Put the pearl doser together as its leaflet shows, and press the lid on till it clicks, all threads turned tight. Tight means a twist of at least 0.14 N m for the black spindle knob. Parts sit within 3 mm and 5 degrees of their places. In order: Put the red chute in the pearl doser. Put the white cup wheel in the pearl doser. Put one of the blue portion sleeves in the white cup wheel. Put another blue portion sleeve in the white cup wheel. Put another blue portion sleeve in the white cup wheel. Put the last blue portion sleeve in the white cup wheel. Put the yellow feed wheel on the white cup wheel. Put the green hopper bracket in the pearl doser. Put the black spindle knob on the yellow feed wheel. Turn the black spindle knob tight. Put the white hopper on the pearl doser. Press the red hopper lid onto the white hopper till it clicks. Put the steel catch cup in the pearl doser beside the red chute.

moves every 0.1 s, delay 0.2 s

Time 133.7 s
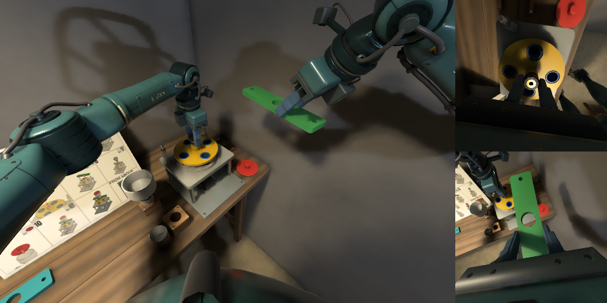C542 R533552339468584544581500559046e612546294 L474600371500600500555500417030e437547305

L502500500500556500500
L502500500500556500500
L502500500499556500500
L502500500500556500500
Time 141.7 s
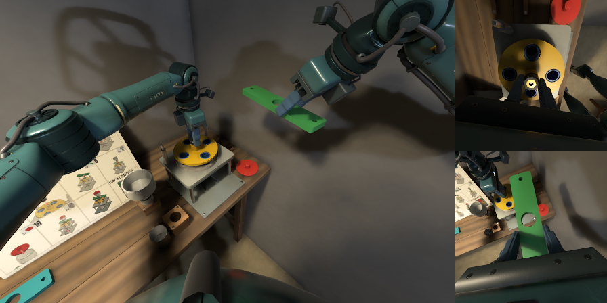C542 R533552339468584544581500559046e612546294 L474600371502600501552500415029e436546305

L502500501502507500500
hold
hold
L501500501501501501515
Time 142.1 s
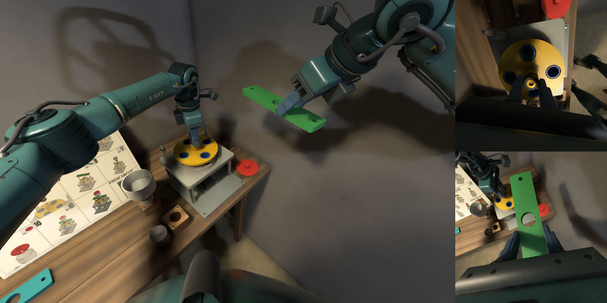C542 R533552339468584544581500559046e612546294 L474600371502600501539500408029e436546305

hold
hold
L500500500
hold
hold
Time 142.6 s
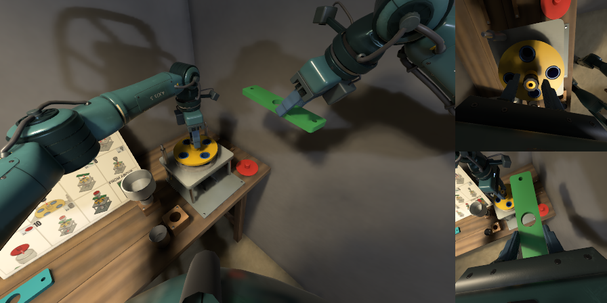C542 R533552339468584544581500558046e611546294 L475600371501600501538501408044e436546305

L500493500
L499485499500499499500e497497500
L492479495502496498500
L482480490505492497500
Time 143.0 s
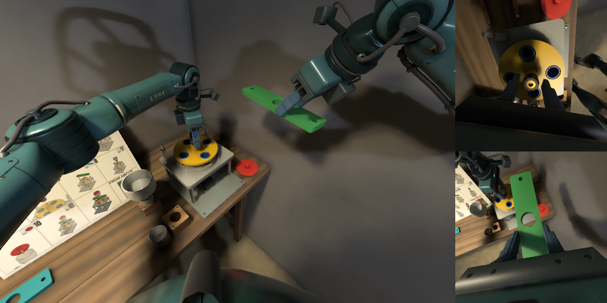C542 R533552339468584544581500558046e611546294 L475599371501600502538501408044e436546305

L473487486507488496500
L469496483508486495500
L468501481508485495500
L467501480508484495500
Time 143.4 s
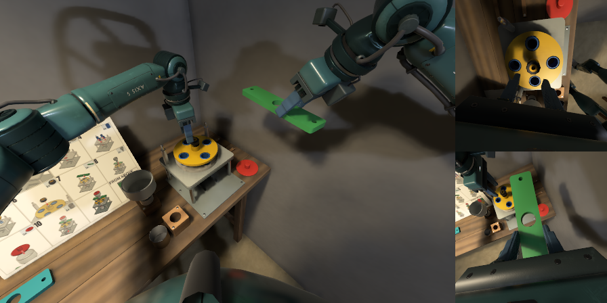C542 R533553339468584544581500559046e612546294 L468591367504600509548506412044e421546302

L467501481508484495500
L467501481508485495500
L467501481509485495500
L467501481509485495500
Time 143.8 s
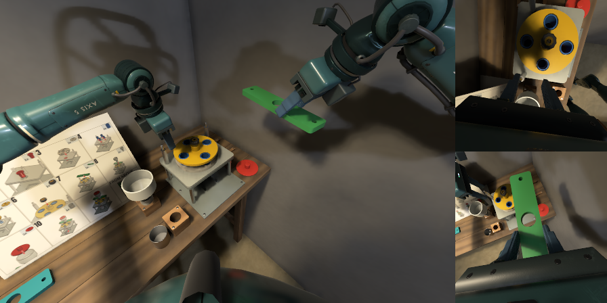C542 R533553339468584544581500559046e612546294 L454592359508597522567511427044e400549292

L467500481508485495500
L466500482508485495500
L466501482508485495500
L466500481509485495500
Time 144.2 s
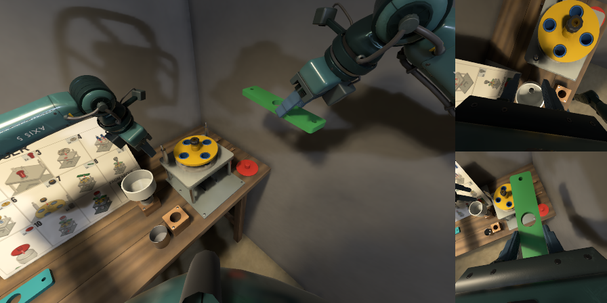C542 R533553339468584544581500559046e612546294 L440592352509593537582514445044e384552277

L466500481509484495500
L465500481508484495500
L465500481508485495500
L465500481509485495500
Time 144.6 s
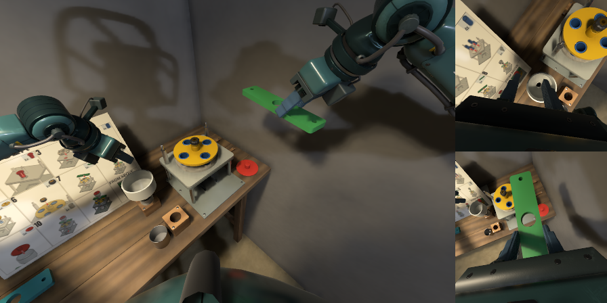C542 R533553339468584544581500559046e612546294 L426592344506586550593513467044e373552260

L466500481509485495500
L466500481509485495500
L465500480509485495500
L466500481508485495500
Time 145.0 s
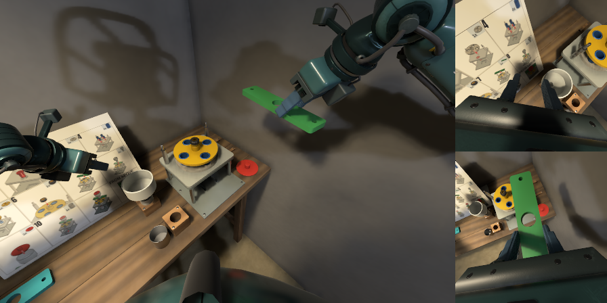C542 R533553339468584544581500559046e612546294 L411592336500579561599508490044e367549241

L472500484506488496500
L480500489505492497500
L490500494503496499500
hold
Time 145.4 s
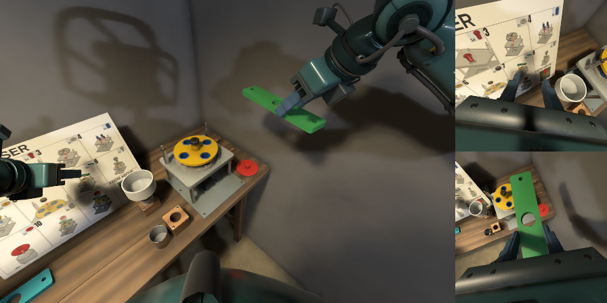C542 R533553339468584544581500559046e612546294 L398592328492572569599501511044e366542225

L500500500
hold
hold
hold
B500501501
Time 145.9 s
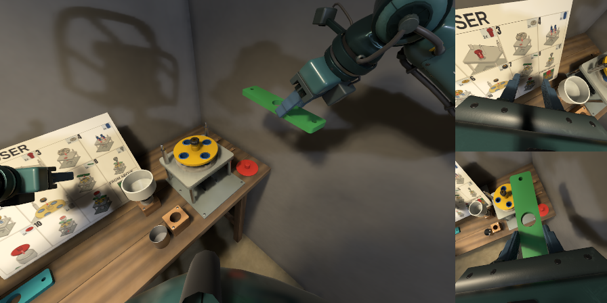C542 R533553339468584544581500558046e612546294 L395592327490570570599500514044e366540222

B498505505
B496511511
B495517517
B493522522
B492526526
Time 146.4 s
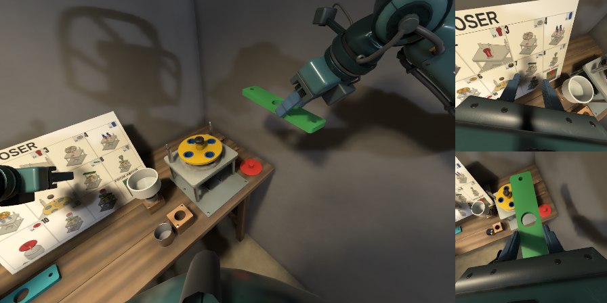C542 R533553339468584544581501559046e613546294 L395592327490570570599500514044e366540224

B490530530
B489533534
B488535536
B488537537
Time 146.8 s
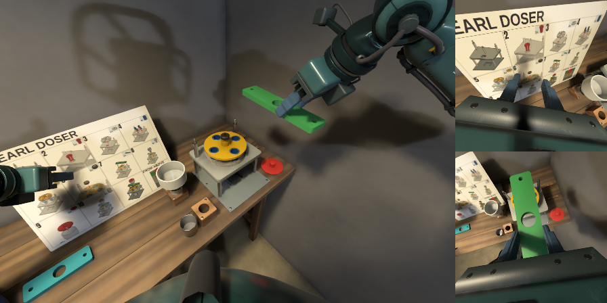C542 R533553339468584544581500559046e611546294 L395592327490570570599500514044e366540222

L500500500 B487537538
B487536538
B488535536
B489533533
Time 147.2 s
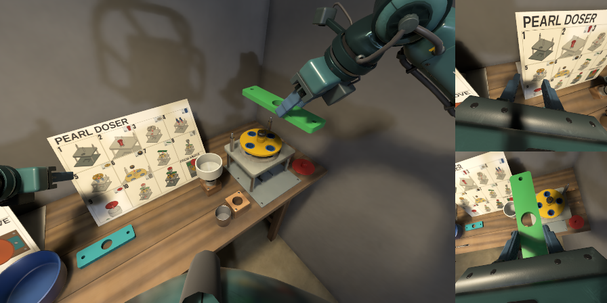C542 R533553339468584544581500558046e615546293 L395592327490570570599500514044e368540225

B490530530
B491526526
B493521522
B495516517
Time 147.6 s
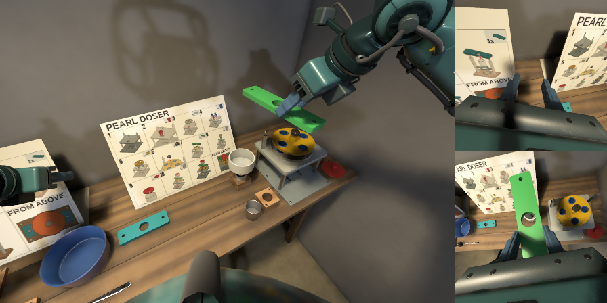C542 R533553339468584544581500558046e614546294 L395592327490570570599500514044e367540224

B497510511
B499505505
hold
hold
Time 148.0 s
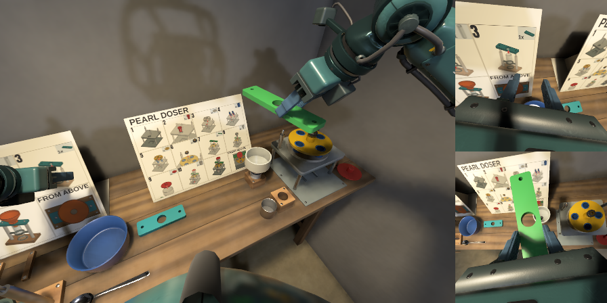C542 R533552339468584544581500558046e612546294 L395592327490570571599500514044e366540223

hold
hold
R503504506500505500500
R507509512500511500500
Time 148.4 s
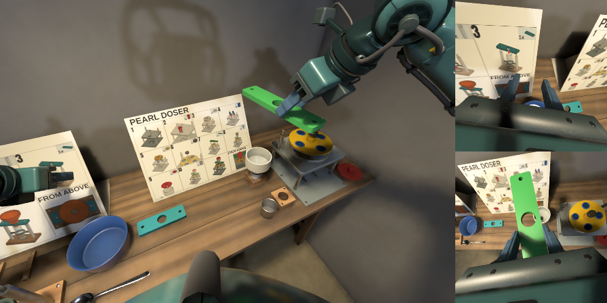C542 R533553339468584544581500559046e612546294 L395592327490570570599500514044e366540222

R510513518500516500500
R511514520500518500500
R512515521500519500500
R513515521500519500500
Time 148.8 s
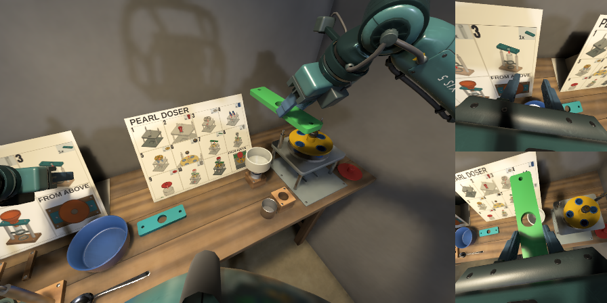C542 R536557345476584548590500544046e611547295 L395592327490570570599500514044e366540222

R513515521501519500500
R513515521501520500500
R512515521500520500500
R512515520500519500500
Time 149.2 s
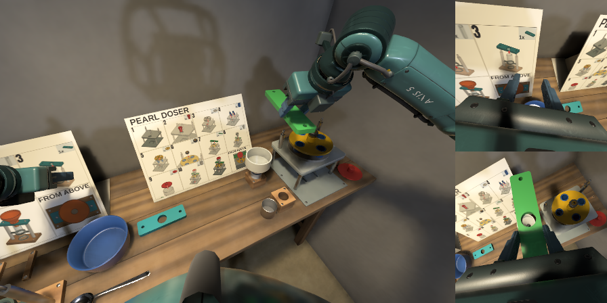C542 R542563353490584553598500517046e609549296 L395592327490570570599500514044e366540222

R513515520500519500500
R513515520500519500500
R513515520501519500500
R512515519501519500500
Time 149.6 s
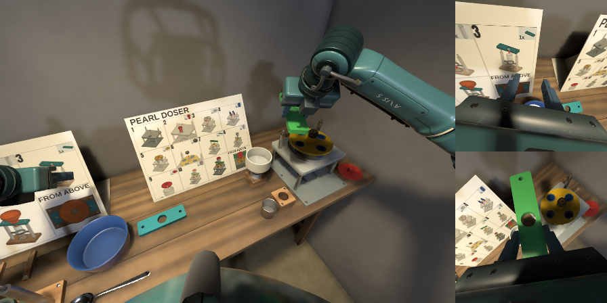C542 R547570362506584554599500489046e606551299 L395592327490570570599500514044e366540222

R512515519500520500500
R512515519500520500500
R512515519500519500500
R512515519500519500500
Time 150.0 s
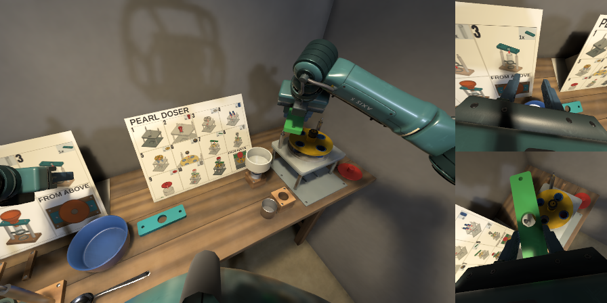C542 R552576370521584550592500461046e601553302 L395592327490570570599500514044e366540222

R512515519500519500500e485498509
R512515518501519500500e485493510
R512514518501519500500e483495510
R511514518500519500500e479499510
